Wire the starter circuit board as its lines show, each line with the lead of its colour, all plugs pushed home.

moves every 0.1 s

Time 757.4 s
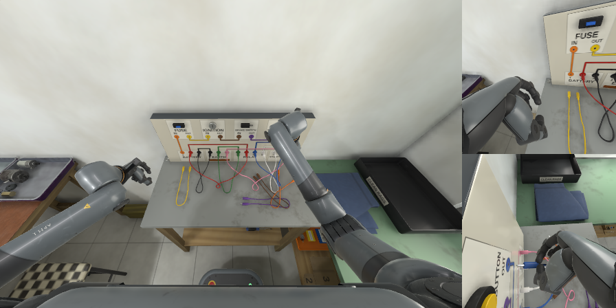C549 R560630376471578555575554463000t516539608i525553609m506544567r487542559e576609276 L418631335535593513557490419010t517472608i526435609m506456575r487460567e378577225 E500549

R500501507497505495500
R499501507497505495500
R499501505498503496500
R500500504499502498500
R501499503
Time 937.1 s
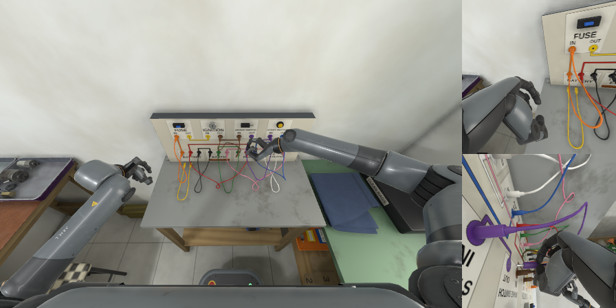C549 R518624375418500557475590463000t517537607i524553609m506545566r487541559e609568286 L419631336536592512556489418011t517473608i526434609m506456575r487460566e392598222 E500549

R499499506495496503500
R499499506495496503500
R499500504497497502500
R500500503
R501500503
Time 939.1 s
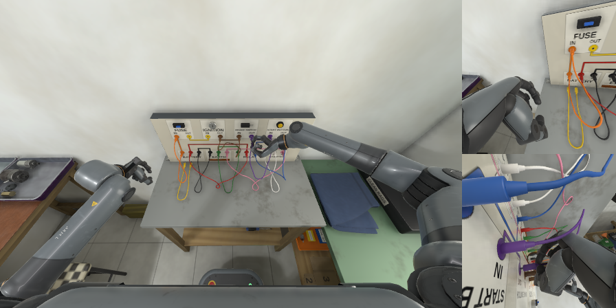C549 R523624379418501557471586458000t515538607i525553609m506545565r487542558e608570287 L419631336536592512556489418011t517473608i526434609m506456575r487460566e392598222 E500549

R500497509
R500497514
R501498518
R501498518
R502498516
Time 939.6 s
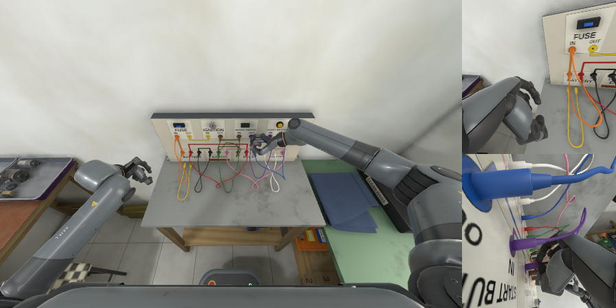C549 R523624384417501556472586457000t514540605i525555609m506545565r486542557e605572290 L419631336536592512556489418011t517473608i526434609m506456575r487460566e392598224 E500549

R503498516t505507498m500500499r500501499
hold
hold
hold
R502498510t505504499i499490495r500499501 L507508501499498502500
R501498505t505497501i500498498m500499504r500498504 L515514498498495503500
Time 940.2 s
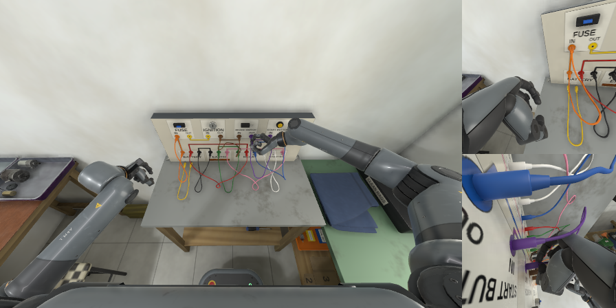C549 R523624383418501557471586457000t514541605i525555610m506545564r486543557e606571290 L421633335534593513558490419011t517473608i526434609m506456575r487460566e393599223 E500549

R501499505t504489503i501507499m500500506r500498506 L522520494497492505500
Rt503487502i501510499m500498508r500497507 L528524490496490506500
R502499505t504486503i501510500m500500509r500499507 L534528487496488507500
Rt502493501m500500508 L537532487495487508500
Ri500501500m500502506 L538533491494487508500
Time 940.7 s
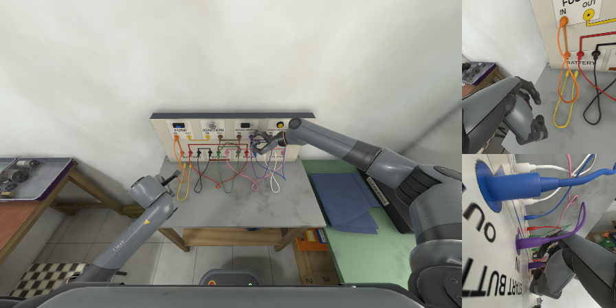C549 R523623383418500557471586458011t518527608i526566608m506543576r487540566e606571288 L437648328519598511575492435011t517473608i526434609m506456575r487460566e403609225 E500549

R500500498t500501500 L537534495494487508500e531522526
R502500496 L529534501496490506500e527516523
R506500495i500500501 L519532505497494504500e521511516
R510498493m500500499 L509526504498497502500e512506509
R512494490m500499497 L503519503e505502504
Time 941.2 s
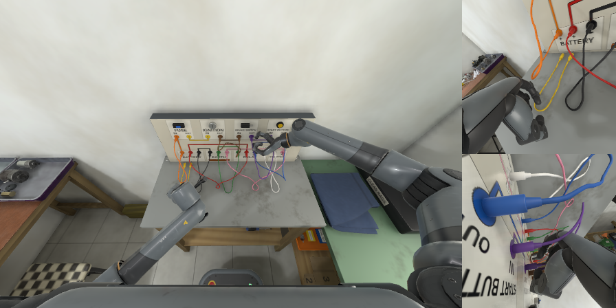C549 R527623380418500557471586458011t518528608i526566609m506545577r487540567e608570286 L448665329509599507584496446011t517473608i526434609m506456575r487460566e416617235 E500549

R511486487 L500509501
R511478486500499499500e515481489 L499502500
R513471484501495495500e515474490 L499500500
R516471481502491490500
R521482480503486484500
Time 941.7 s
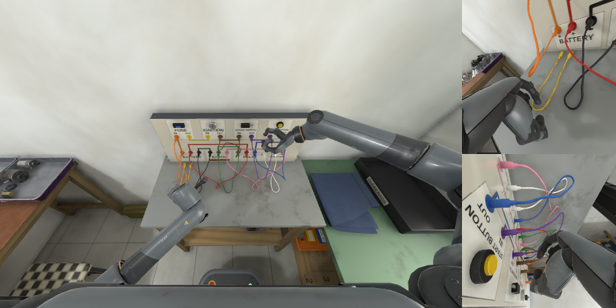C549 R535610371414509550485590458010t518528608i526566609m506544575r487540567e616559280 L448666329510599507584496446011t517473608i526434609m506456575r487460566e416617236 E500549

R525494480504481480500
R527502482506479478500
R527508484508479478500
R527510484509479478500
R525509485509479479500
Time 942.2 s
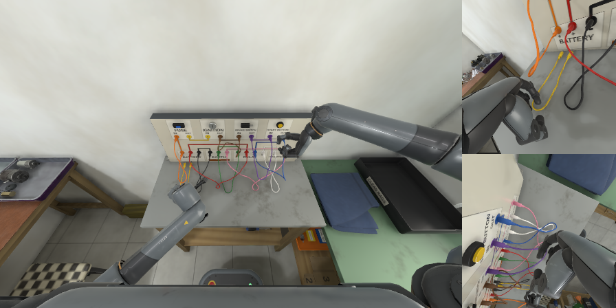C549 R550614361411541519536590476010t518528608i526566609m506544575r487540567e619551277 L448666329510599507584496446011t517473608i526434609m506456575r487460566e416617236 E500549

R525510485510479480500
R526510485511480480500
R525510484512480481500
R525509484513479482500
R525509485514479482500
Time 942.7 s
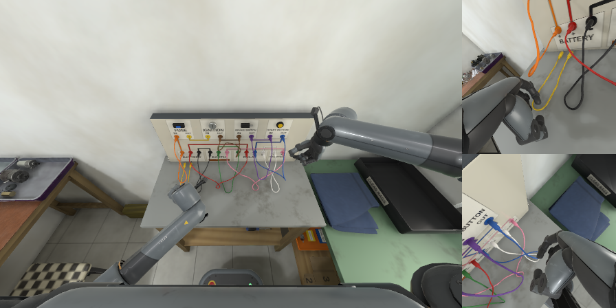C549 R565621352428570499568571517010t518528608i526566609m506544575r487540567e623546270 L448666329510599507584496446011t517473608i526434609m506456575r487460566e416617236 E500549

R526510485515480483500
R526510484516480484500
R526510484517479484500
R526510484518479485500
R525510484518481487500
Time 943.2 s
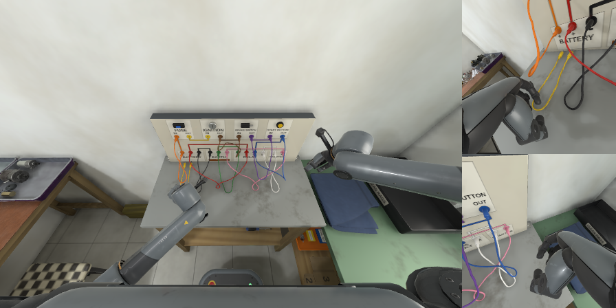C549 R580627343453588501569536563010t518528608i526566609m506544575r487540567e627540255 L448666329510599507584495446011t517473608i526434609m506456575r487460566e416617236 E500549

R522508486516483489500
R518507488514485491500
R515506491511488493500
R510504494508492495500
R505502497505496498500
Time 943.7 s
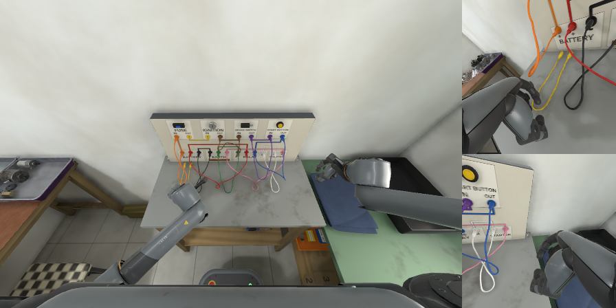C549 R588630338464593511556512582010t518528608i526566609m506544575r487540567e628535245 L448666329510599507584496446011t517473608i526434609m506456575r487460566e416617236 E500549

hold
hold
hold
hold
L497502500t500498500i500503500
L492506501t500499500i500501500
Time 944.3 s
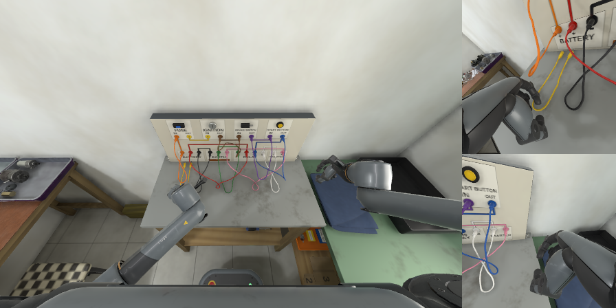C549 R589630338464592512555511582010t518528608i526566609m506544575r487540567e628534245 L447667329510599507584496446010t517472608i526436609m506456575r487460566e416617236 E500549

L487514501t501496499i500504499m500500498r500500499
L485519501501500500500t500497500i500503500m500501500r500500501
L489516501t500498499i500503499m500500499r500500499
L496510500t500501501i500501501m500500501r500500501
L499506500t500501500i500501500
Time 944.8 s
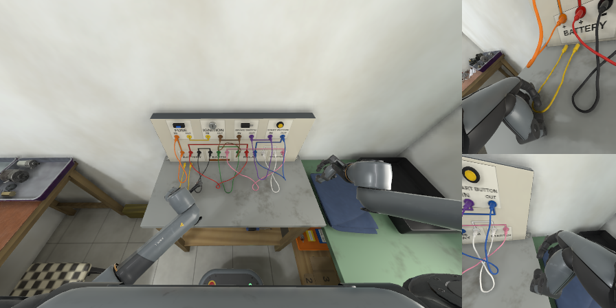C549 R589630338464592512555511582010t518528608i526566609m506544575r487540567e628534245 L442673330509599508584496446005t518469607i525440608m506456574r487460566e414617234 E500549

L501506499t501497499i500503499m500500499r500500499
Lt501493497i500507497m500500497r500500497
Lt501492497
Lt500494499i499505499m500500497r500500497
Lt500498501i500501501m500500497r500500497
